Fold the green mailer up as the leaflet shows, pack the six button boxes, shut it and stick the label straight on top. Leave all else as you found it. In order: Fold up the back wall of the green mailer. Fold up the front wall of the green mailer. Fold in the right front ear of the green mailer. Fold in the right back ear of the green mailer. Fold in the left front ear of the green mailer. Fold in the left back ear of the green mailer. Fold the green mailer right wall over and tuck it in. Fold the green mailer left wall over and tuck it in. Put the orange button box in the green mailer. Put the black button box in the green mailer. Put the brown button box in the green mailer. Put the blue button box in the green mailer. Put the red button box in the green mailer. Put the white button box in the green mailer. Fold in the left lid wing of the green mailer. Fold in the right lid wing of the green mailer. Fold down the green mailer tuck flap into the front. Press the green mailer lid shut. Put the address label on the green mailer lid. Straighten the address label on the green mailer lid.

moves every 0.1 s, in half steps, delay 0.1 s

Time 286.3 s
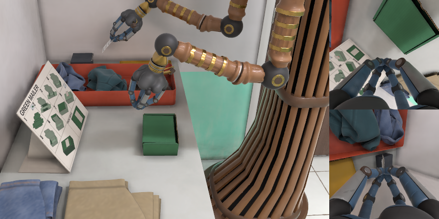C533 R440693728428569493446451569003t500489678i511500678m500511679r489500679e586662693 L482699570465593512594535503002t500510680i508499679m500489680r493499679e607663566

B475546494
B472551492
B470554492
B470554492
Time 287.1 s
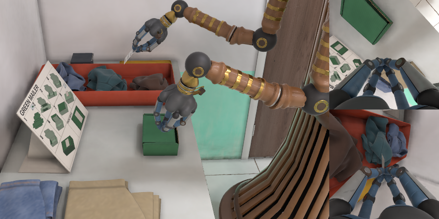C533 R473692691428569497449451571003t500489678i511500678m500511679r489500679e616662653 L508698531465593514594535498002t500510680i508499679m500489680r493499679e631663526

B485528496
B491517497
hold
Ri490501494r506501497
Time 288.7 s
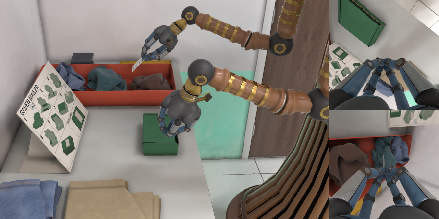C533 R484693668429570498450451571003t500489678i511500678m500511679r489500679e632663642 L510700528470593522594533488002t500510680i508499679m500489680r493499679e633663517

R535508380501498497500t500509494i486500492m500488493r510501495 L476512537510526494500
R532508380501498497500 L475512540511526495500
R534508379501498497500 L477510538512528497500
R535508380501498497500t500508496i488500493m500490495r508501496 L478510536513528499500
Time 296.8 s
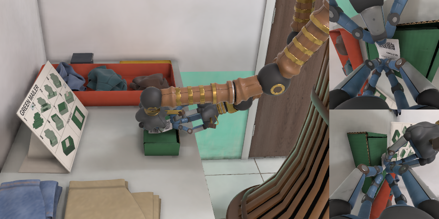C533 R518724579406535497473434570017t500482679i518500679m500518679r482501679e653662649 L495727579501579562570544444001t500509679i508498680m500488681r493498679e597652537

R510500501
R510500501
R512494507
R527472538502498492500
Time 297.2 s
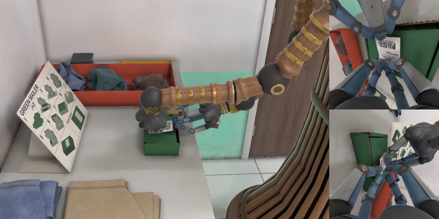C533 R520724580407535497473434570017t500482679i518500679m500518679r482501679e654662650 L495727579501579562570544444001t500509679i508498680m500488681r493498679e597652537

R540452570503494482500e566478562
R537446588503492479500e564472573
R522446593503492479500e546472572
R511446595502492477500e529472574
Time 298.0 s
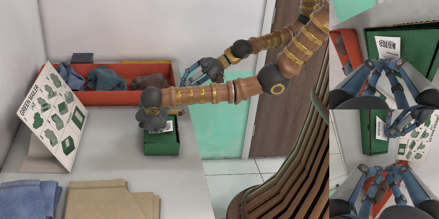C533 R529704615421561489447443563017t500481679i518500679m500518679r482501679e670650680 L495727579501579562570544444001t500509679i508498680m500488681r493498679e597652537

R500462567501492483500
R500478540501496490500
R500492514501498497500
hold
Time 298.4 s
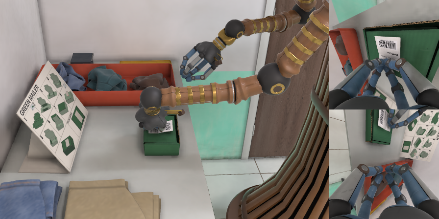C533 R530696630431571485436450559017t500482679i518500679m500518679r482501679e668644694 L495727579501579562570543444001t500509679i508498680m500488681r493498679e597652537

hold
hold
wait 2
R499500498
hold
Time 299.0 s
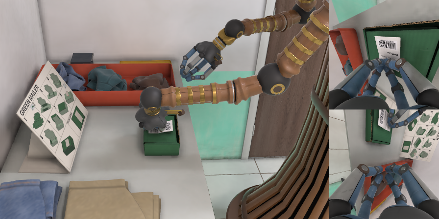C533 R530696630431571485436450559017t500481679i518500679m500518679r482501679e668644694 L495727579501579562570544444001t500509679i508498680m500488681r493498679e597652537

hold
L503510501497500499500
L507494503486500500500
L511478502472498501500
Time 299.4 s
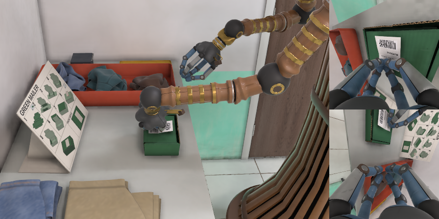C533 R529696630431571485436450559017t500481679i518500679m500518679r482501679e667644694 L495727579501579561570543444001t500509679i508498680m500488680r493498679e596652538

L514472503468498502500
L515476502466498503500
L515486502465498501500
L514492503465498501500
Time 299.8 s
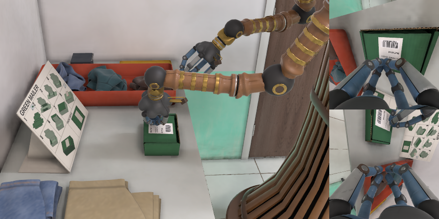C533 R529696630431571485436450559017t500481679i518500679m500518679r482501679e668644694 L498723579499592538571527435002t500509679i508499679m500488680r493499679e601653540

L511496502465498501500
L511498502465498501500
L511504502465496501500
L513512501468496502500
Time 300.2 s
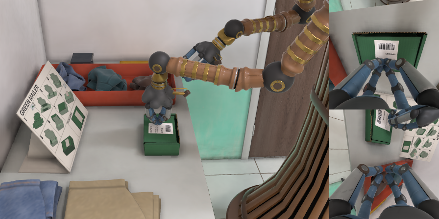C533 R529697630431571485436450559017t500481679i518500679m500518679r482501679e668644694 L500723579498599512572510432002t500509679i508499679m500488680r493499679e602653543

L509516499479500501500
L504518500
L502520499
L502520499
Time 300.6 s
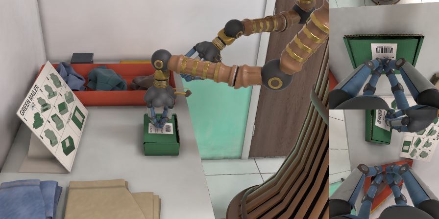C533 R529696630431571485436450559017t500481679i518500679m500518679r482501679e668644694 L501727579498600500573502432002t500509679i508499679m500488680r493499679e602652546

L502512499
hold
hold
hold
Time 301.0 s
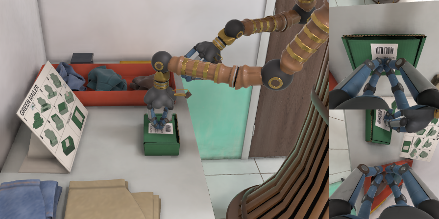C533 R530696630431571485436450559017t500481679i518500679m500518679r482501679e668644694 L501728579497600500573502432001t500510679i508500680m500489680r493499679e602652546

Lt500475482i464500471m500537471r536501471
Lt500499494i495500492m500510488r508500489
Lt500525500i526500499m500474501r472500501
Lt500533500i536500500m500467500r465500501
R503498498 Lt500532503i533500502m500469502r470500502
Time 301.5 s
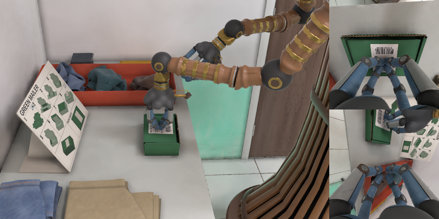C533 R529697630431571485436450559017t500481679i518500679m500518679r482501679e667644694 L501729579497600500573502431017t500519676i516500676m500483676r485500676e602652546

Lt500525501i523500501m500472501r471500501
Lt500517501i515500501m500480501r478500501
Lt500513501i511500501m500484501r482500501
Li509500501m500489501r487500501
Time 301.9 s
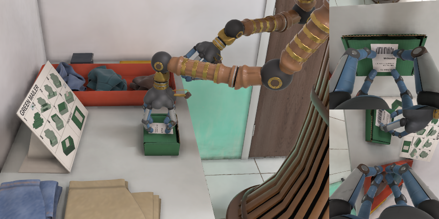C533 R530696630431571485436450559017t500481679i518500679m500518679r482501679e668644694 L501728579497600500573502431079t500550678i545500678m500452678r453500678e601652546

Lt500493498i490500497m500509498r509500498
Lt500478494i471500490m500529491r530500491
Lt500468488i457500481m500544482r545500482
Lt500475490m500535484r536500483
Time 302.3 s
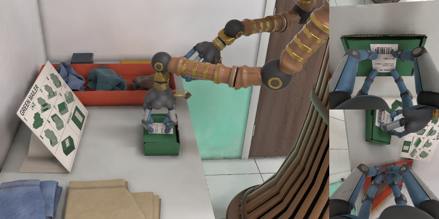C533 R529697630431571485436450559017t500481679i518500679m500518679r482501679e668644694 L501729579497600500573502432069t500545677i539500676m500457676r457500676e601652546

Lt500513506i522500509m500482508r481500508
Lm500469515
hold
Lt500511504
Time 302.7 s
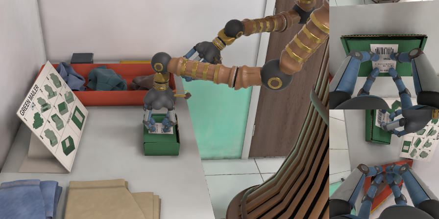C533 R530696630431571485436450559017t500481679i518500679m500518679r482501679e668644694 L501729579497600500573502432058t500540677i538500677m500462677r462500676e601652546

Lt500506502i507500502m500492502r493500502
L502496496t500505502i506500502r494500502
L502488496t500505501i506500501m500494502r494500502
L502488499t500501500i502500500m500498501r497500501
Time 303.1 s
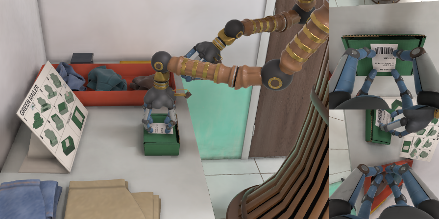C533 R529697630431571485436450559017t500481679i518500679m500518679r482501679e668644694 L501728579497600500573502432075t500548680i547500680m500453679r453500679e601652546

Lt500498499i499500499m500501500r501500500
L503502498r502500499
L503510498e497496509
L501514497t500499500i499500500
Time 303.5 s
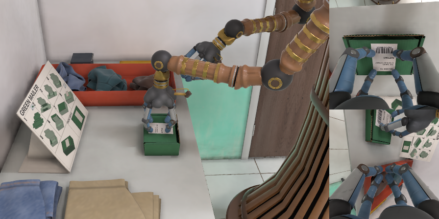C533 R530696630431571485436450559017t500481679i518500679m500518679r482501679e668644694 L501727579497600500573502432075t500547679i547500679m500453679r453500679e602652546

L502512499
L503512498
Li499500500
L503502498r500499501
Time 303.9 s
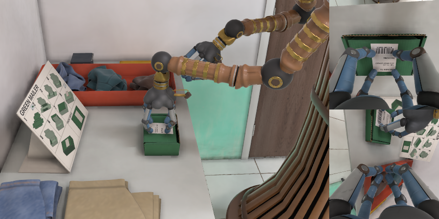C533 R530696630431571485436450559017t500481679i518500679m500518679r482501679e668644694 L501728579497600500573502432072t500547679i547500679m500455678r454501678e602651547

L505488497t500499500
L519484497r500499501
L535490499
L531504499
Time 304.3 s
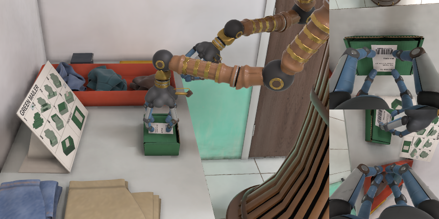C533 R529697630431571485436450559017t500481679i518500679m500518679r482501679e668644694 L502726579497600500573502432073t500546679i546500679m500454679r454500679e603652546

L515514497r500500499
L503516498
L501516497
L501512497
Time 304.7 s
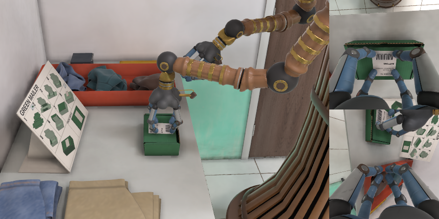C533 R530696630431571485436450559017t500481679i518500679m500518679r482501679e668644694 L506728579497600500573502432072t500546679i546500679m500455679r454500678e606654544

L502512496
Lr499499501
hold
Lt500498500i499500500m500500501r500499501
L502500496t500493500i493500500m500506501r505499501
L502486496t500488500i489500500m500511501r511499501
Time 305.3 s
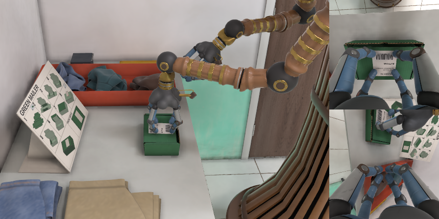C533 R530697630431571485436450559017t500481679i518500679m500518679r482501679e667644694 L506728579497600500573502432071t500546679i546500679m500455678r454501678e606654545

L509480496t500488500i488500500m500512500r512500500
L518482498t500488500i488500500m500513500r513500500
L523494499t500488500i488500500m500513499r513500499
L522502500t500488500i488500500m500513500r513500500
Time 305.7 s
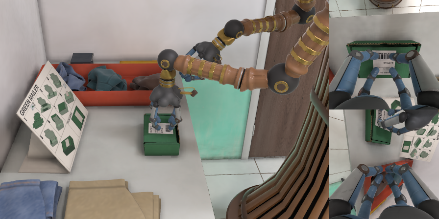C533 R529697630431571485436450559017t500481679i518500679m500518679r482501679e668644694 L507726579497600500573502432049t500534679i536500679m500465679r464500679e608655544

L514510500t500489500i488500500m500512500r513500500
L506514498t500494500i494500500m500506500r506500500
L502516499t500496499i494500499m500505499r506500499
L502514499t500492496i488500494m500513494r512500494
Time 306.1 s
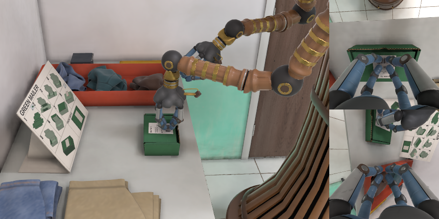C533 R530696630431571485436450559017t500481679i518500679m500518679r482501679e668644694 L510727579497600500573502432019t500519679i521500679m500480680r479500680e610656542

L503508498t500484491i477500486m500524486r523500486
Lt500483490i476500484m500525484r524500484
Lt500506503i506499504m500493504r494500504
Lt500507504
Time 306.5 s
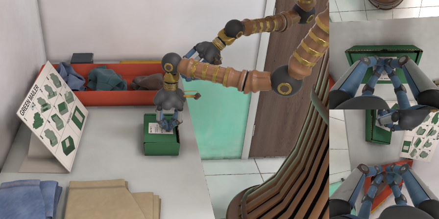C533 R529697630431571485436450559017t500481679i518500679m500518679r482501679e668644694 L510729579497600500573502432000t500511675i511501674m500491674r489500674e610656542

Rt500499500i501500500m500501500r499499500 L502498496t500509504i509499504m500490504r491500504
R501496502t500493500i507500500m500507500r493499500 L506470484503496501500t500515503i512500503m500485503r486500503
R502492506t500488500i512500500m500513500r488500500 L508430469507494503500t500521502i519500502m499478502r479500502
R503490508t500484500i517500501m500517500r483500500 L513412449510490505500t500519500i518500500m500480500r481500500
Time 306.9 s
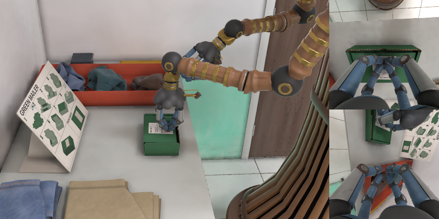C533 R529697630431571485436450559018t500481679i519500679m500518679r481500679e668644694 L510728579497600500573502432014t500517678i518500678m500483678r483500678e611656541

R504488509t500483500i519500501m500519500r481500500 L521420429514486507500t500516500i518500500m500482500r482500500
R502490511t500482499i519500500m500519500r481500500 L523434414519484507500t500515500i517500500m500484500r483500500
R501490509t500482500i519500500m500519500r481500500 L523442407520482506500t500516500i518500500m500483500r482500500
R501490509t500482500i519500500m500519500r481500500 L524450404521482508500t500517500i519500500m500482500r482500500
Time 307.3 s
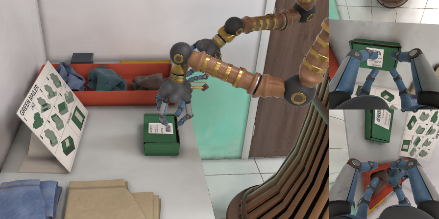C533 R529694633431571485436450559061t500459679i540500679m500540679r460500679e668643696 L514709565491599511579514441064t500543679i541500679m500459679r459500679e620660531

R501492509t500482500i519500500m500519500r481500500 L525456401523482507500t500517500i519500500m500481500r481500500
R502494506t500482500i519500500m500519500r481500500 L528460399525482505500t500517500i519500500m500481500r482500500
Rm500514500r486500500 L527462397525480505500m500487500r487500500
L526466396525480505500
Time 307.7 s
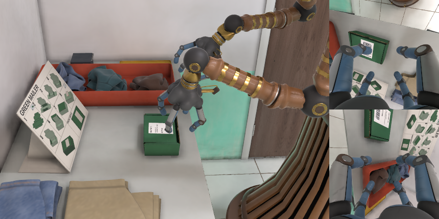C533 R529693635431571485436450559100t500439679i559500679m500559679r441500679e669642697 L518700547484596524585526454101t500561679i560500679m500440679r440500679e631663519

L527470397525482505500
L523476414521486503500
Ri501500500 L517482434517490501500
L510490463510494501500
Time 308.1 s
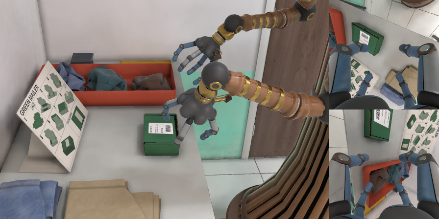C533 R529693635431571485436450559120t500430679i569500679m500570679r430500679e669642697 L524692523475589539589537473120t500570679i570500679m500430679r430500679e639663512

L506496487
hold
hold
hold
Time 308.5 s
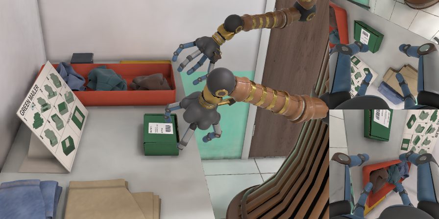C533 R529693635431571485436450559120t500430679i570500679m500570679r430500679e669642697 L526691519474587543590538477120t500570679i570500679m500430679r430500679e640663511

hold
R503498498
hold
hold
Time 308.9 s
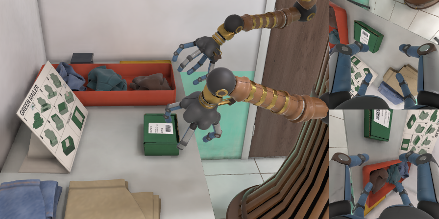C533 R529693635431571485436450559120t500430679i570500679m500570679r430500679e669642697 L526691519474587542590538477120t500570679i570500679m500430679r430500679e640663511

hold
hold
hold
hold
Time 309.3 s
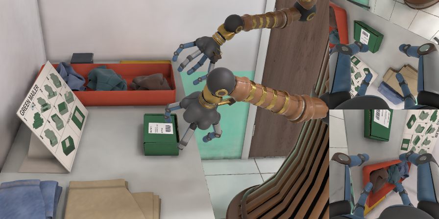C533 R529693635431571485436450559120t500430679i570500679m500570679r430500679e669642697 L526691519474587542590538477120t500570679i570500679m500430679r430500679e640663511

done
